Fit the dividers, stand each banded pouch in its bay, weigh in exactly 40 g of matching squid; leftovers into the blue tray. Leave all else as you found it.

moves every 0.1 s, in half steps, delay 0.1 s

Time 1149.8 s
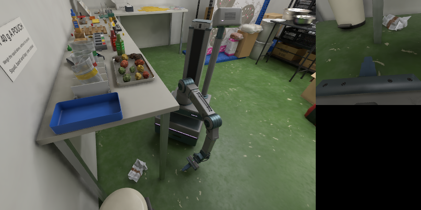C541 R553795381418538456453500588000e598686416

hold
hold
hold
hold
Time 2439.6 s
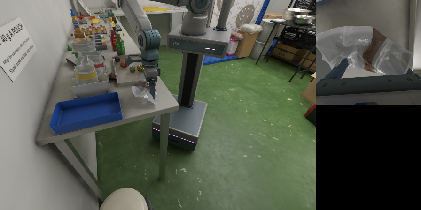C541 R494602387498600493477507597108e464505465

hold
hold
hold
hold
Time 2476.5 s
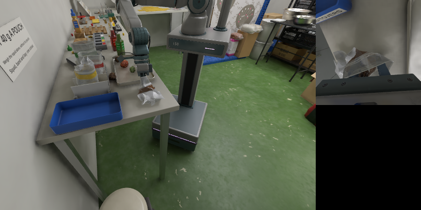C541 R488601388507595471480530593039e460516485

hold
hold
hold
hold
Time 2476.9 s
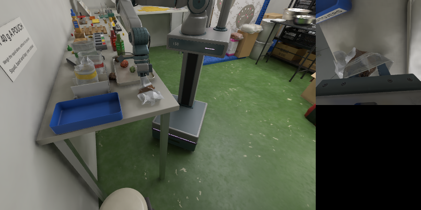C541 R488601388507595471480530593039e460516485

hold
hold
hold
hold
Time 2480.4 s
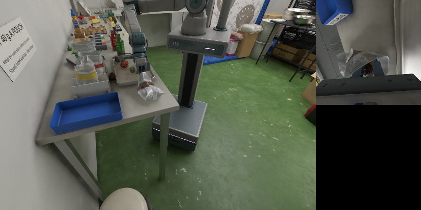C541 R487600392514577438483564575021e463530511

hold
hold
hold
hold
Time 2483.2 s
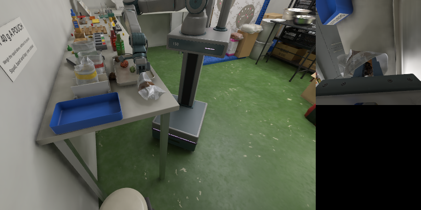C541 R487601392514576437483565574018e463531512

hold
R501504498
hold
hold
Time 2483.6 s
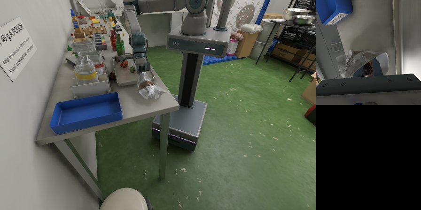C541 R487601392514576437483565575018e463531512

hold
hold
hold
hold
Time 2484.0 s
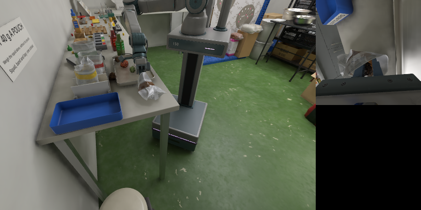C541 R487600392514576437483565574018e463531512

hold
hold
hold
hold
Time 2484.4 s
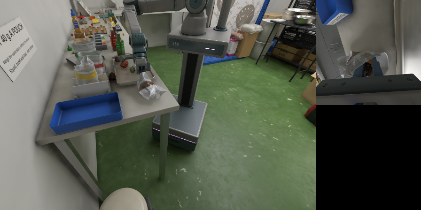C541 R487601391514576437483565574018e463531512

hold
hold
hold
hold
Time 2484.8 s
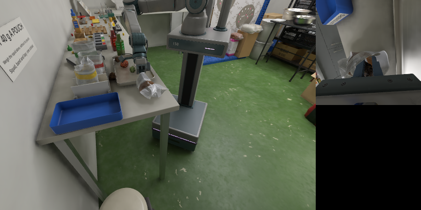C541 R487601392514576437483565575018e463531512

hold
hold
hold
hold
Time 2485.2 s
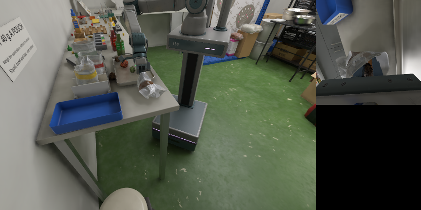C541 R487601392514576437483565575018e463531512

hold
hold
hold
hold
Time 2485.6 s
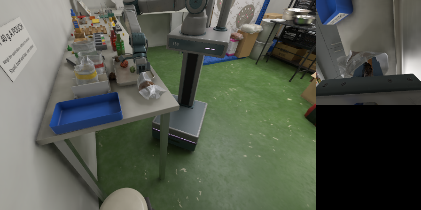C541 R487601392514576437483565575018e463531512

hold
hold
hold
hold
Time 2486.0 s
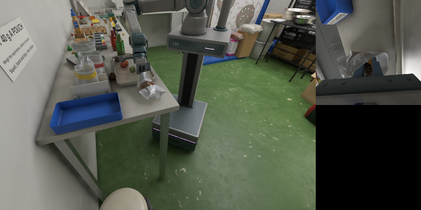C541 R487600392514576437483565575018e463531512

hold
hold
hold
hold
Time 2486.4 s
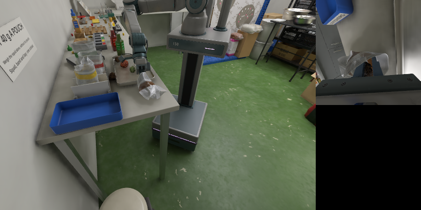C541 R487600391514576437483565574018e463531512

hold
hold
hold
hold
hold
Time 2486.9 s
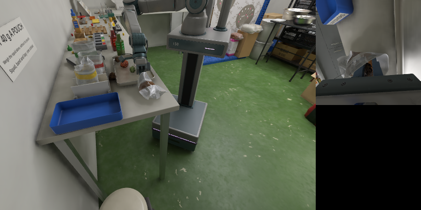C541 R487600391514576437483565574018e463531512

hold
hold
hold
hold
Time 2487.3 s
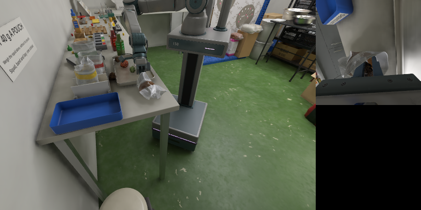C541 R487601391514576437483565574018e463531512

hold
hold
hold
hold
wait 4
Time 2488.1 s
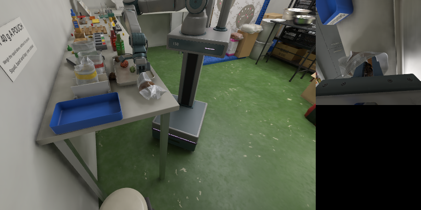C541 R487601391514576437483565574018e463531512

hold
hold
hold
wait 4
R502500499498492499509e500498500
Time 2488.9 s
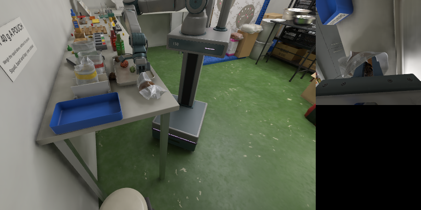C541 R487601391514576437483565574018e463531512

R506498495496484499519e498488493
R505498497499480498500
R504502495499482498511
R505500491498488499500
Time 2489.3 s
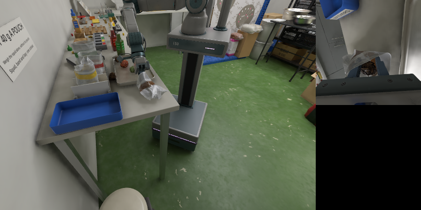C541 R488598390521574436477567570044e463528511

R504502493500494500510
R503500490
R500504492502500499509
R500502492
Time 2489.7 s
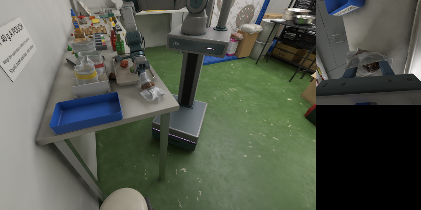C541 R489597389524574437474567569057e462526509

R500504494500500500505
hold
R501502496
hold
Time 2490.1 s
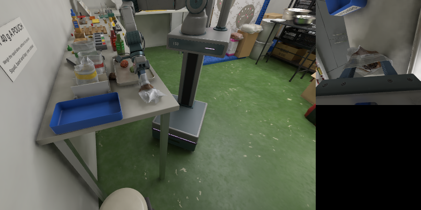C541 R489597388524574437474567569060e462526508

hold
hold
hold
hold
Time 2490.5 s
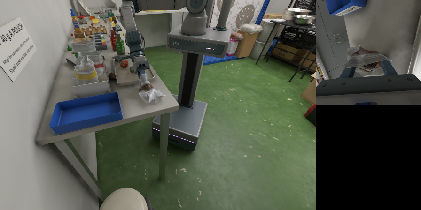C541 R489597388524574437474567569060e462526508

hold
hold
hold
hold
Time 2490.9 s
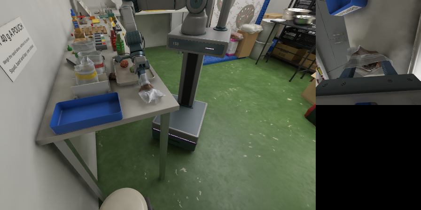C541 R489597388524574437474567569060e462526508

hold
hold
hold
hold
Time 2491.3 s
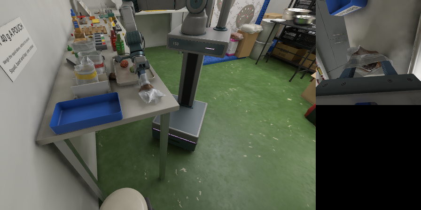C541 R489597388524574437474567569060e462526508

hold
hold
hold
hold
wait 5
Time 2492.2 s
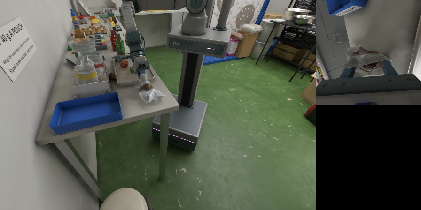C541 R489597388524574437474567569060e462526508

hold
hold
hold
hold
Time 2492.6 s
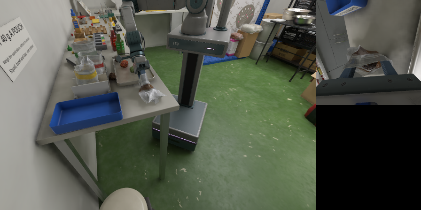C541 R489597388524574437474567569060e462526508

hold
hold
hold
hold
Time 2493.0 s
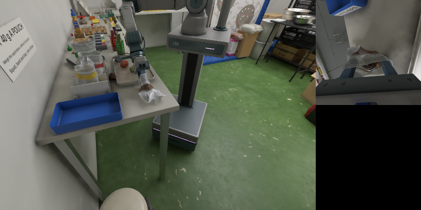C541 R489597388524574437474567569060e462526508

hold
hold
hold
hold
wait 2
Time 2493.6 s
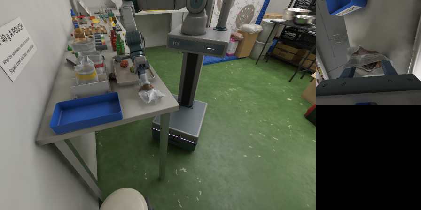C541 R489597388524574437474567569061e462526508

hold
hold
hold
hold
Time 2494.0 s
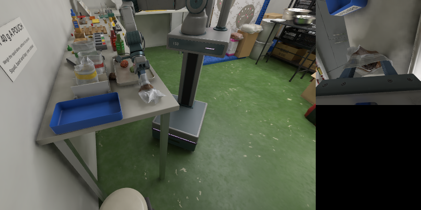C541 R489597388524574437474567569061e462526508

hold
hold
hold
hold
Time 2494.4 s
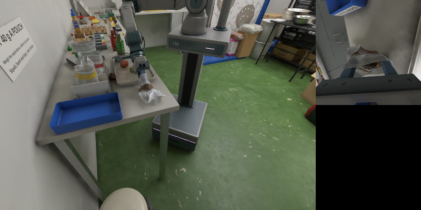C541 R489597388524574437474567569061e462526508

hold
hold
hold
hold
hold
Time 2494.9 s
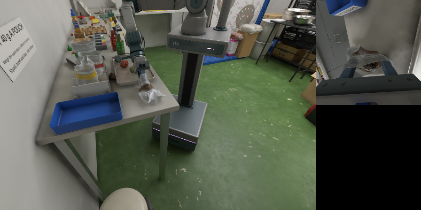C541 R489597388524574437474567569061e462526508

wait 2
R500502500500500500506
R501502498
R501500496500500500509e500506500
hold
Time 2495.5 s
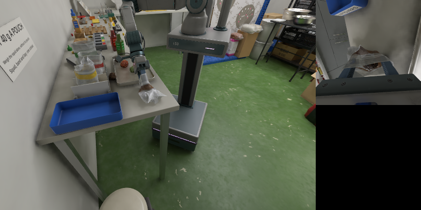C541 R489596388524574437474567569064e462526508

R501502498
R501502498
hold
hold
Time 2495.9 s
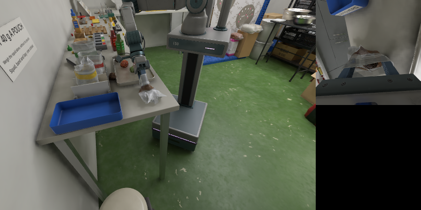C541 R489596387524574437474567569065e462527508

hold
hold
R496482505511500505500
R491464510522500509500
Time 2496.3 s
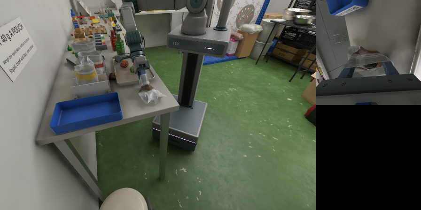C541 R489596388524574437474567570065e462527508

R490456505530500511500
R492464500534500512500
R491468495534500512500e501426434
R493470494534500512500e505440428
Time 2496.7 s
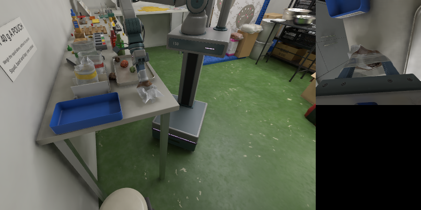C541 R487589389517588455469548582066e461511499

R493472496534500512500
R493474496532500512500
R496486499521500508500
R498494499
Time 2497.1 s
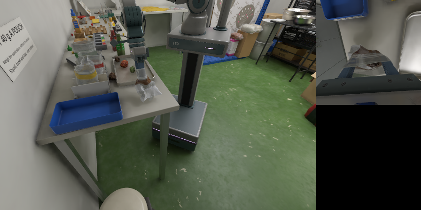C541 R485583388509597476466526590066e462500485

hold
hold
hold
hold
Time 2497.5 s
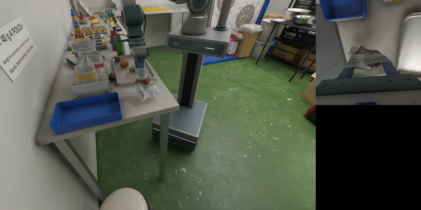C541 R485583388509597477466525591066e463498483

hold
hold
hold
hold
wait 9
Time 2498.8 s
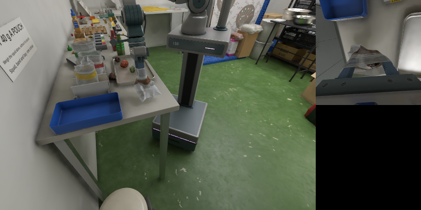C541 R485583388509597477466525591066e463498483

hold
hold
hold
hold
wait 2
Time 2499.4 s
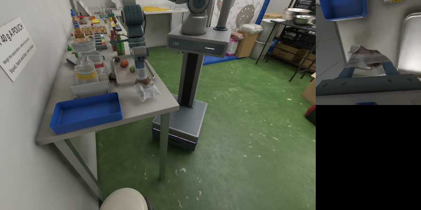C541 R485583388509597477466525591066e463498483

hold
hold
hold
hold
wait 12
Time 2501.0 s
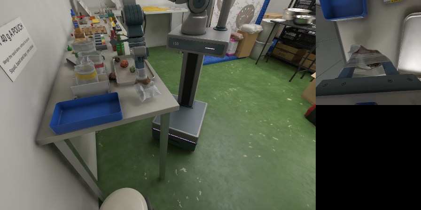C541 R485583388509597477466525591066e463498483

hold
hold
hold
hold
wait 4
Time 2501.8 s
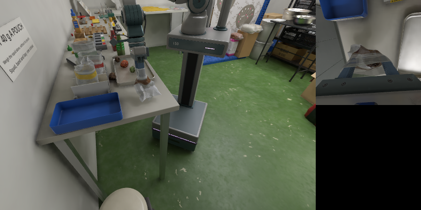C541 R485583388509597477466525591066e463498483

hold
hold
hold
hold
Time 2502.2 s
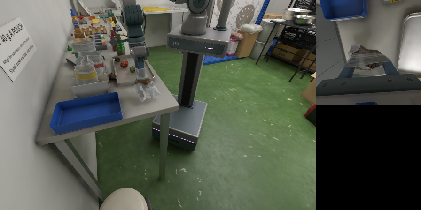C541 R485583388509597477466525591066e463498483

hold
hold
R498480499515500505500
R498458499528500510500
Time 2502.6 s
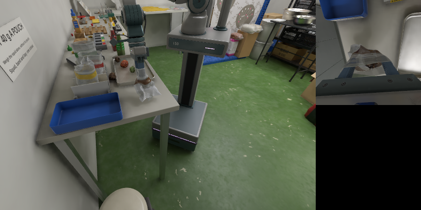C541 R485583388509597477466525591066e463498483

R499442496532500512500
R499442498528500510500e524456447
R496460499519500506500
hold
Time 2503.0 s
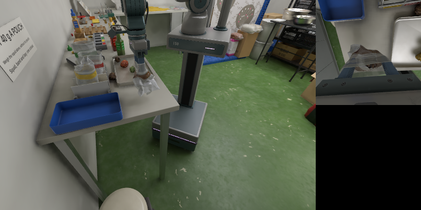C541 R485573388502600496465504594066e467488472

R500498500
hold
hold
hold
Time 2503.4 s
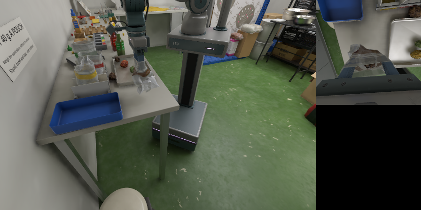C541 R484571388501600500465500594066e468487470

hold
hold
hold
hold
hold
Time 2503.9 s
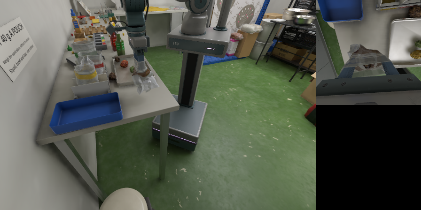C541 R484571387501600500465500594066e468487471

hold
hold
hold
hold
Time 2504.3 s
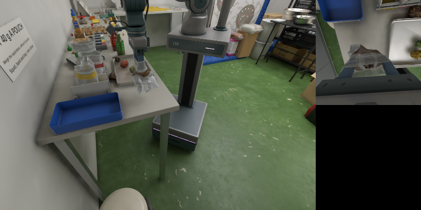C541 R484571387501600500465500594066e468487471

hold
hold
hold
hold
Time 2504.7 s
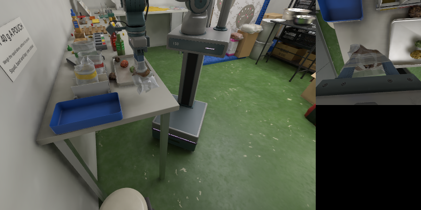C541 R484571387501600500465500594066e468487471

hold
hold
hold
hold
hold
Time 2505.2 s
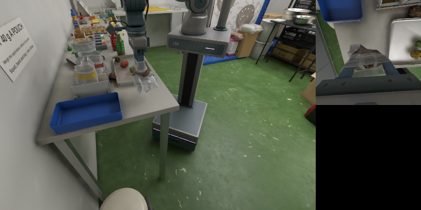C541 R484571387501600500465500594066e468487471

hold
hold
hold
hold
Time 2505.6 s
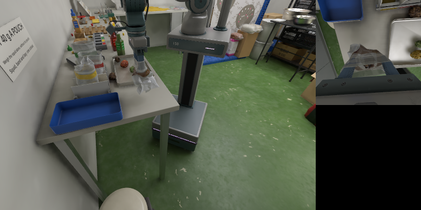C541 R484571387501600500465500594066e468487471

hold
hold
hold
hold
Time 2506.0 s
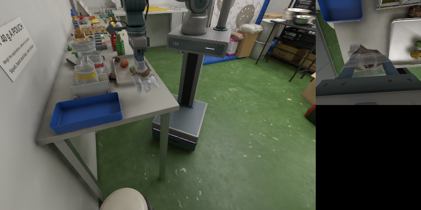C541 R484571387501600500465500594066e468487471

hold
hold
hold
hold
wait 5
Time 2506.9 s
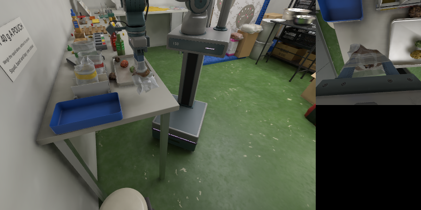C541 R484571387501600500465500594066e468487471

hold
hold
hold
hold
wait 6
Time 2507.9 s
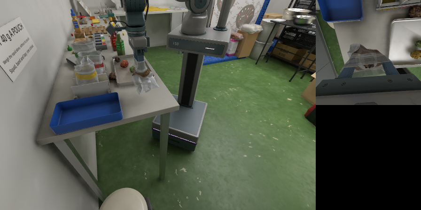C541 R484571387501600500465500594066e468487471

hold
hold
R502500501499484502500
R502500501499468502500
